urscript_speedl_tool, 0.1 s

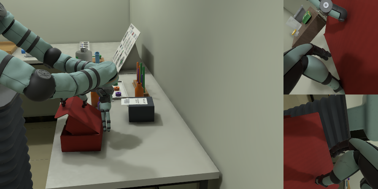R -258 464 1169, -24 85 47, -97 -18 -17, 61, tips 12 3 104, 17 77 106, 4 75 106. L -145 551 1184, 0 100 0, -20 0 98, 80, tips 11 7 104, 18 -85 106, 3 -85 105. Base. Camera 1383, 0 34 94, 100 0 0

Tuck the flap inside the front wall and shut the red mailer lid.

speedl(in_tool([0.009, 0.005, 0.009, 0.25, 0.00, 0.15]), a=5) # right
rq_move(66) # right
set_thumb([0.000, 0.000, 0.000]) # right
set_index([0.009, -0.008, -0.002]) # right
set_middle([0.000, 0.000, 0.000]) # right
speedl(in_tool([0.020, -0.030, 0.004, -0.02, 0.01, 0.19]), a=5) # left
rq_move(3) # left
set_thumb([0.000, 0.000, 0.000]) # left
set_index([0.000, 0.000, 0.000]) # left
set_middle([0.000, 0.000, 0.000]) # left
set_base([0.000, 0.000, 0.00])
